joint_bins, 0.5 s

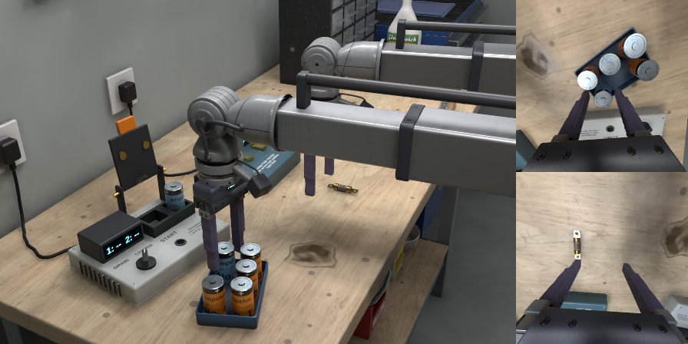R joints -10 109 122 0 -90 10, 673 -64 52, 0 0 -100, 0 100 0, 80. L joints 4 121 139 0 -90 -14, 708 222 52, 0 0 -100, 16 99 0, 48. Torso joints 701. Camera 286 840 597, 44 -76 -47, -87 -49 -3

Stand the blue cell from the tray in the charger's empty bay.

128 128 128 128 128 128 255 128 128 128 128 128 128 90 133
